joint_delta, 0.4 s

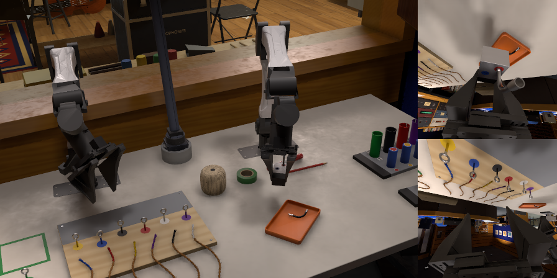R joints -2 -29 129 40 66 -41, 333 -266 143, 59 39 -71, -68 71 -18, 75. L joints 18 1 107 47 85 -11, 380 190 110, 37 -22 -90, 50 87 0, 35. Camera 1394 -295 856, -84 24 -49, 30 95 -4

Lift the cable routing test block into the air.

R607644380541467430500 L602637386491433350490
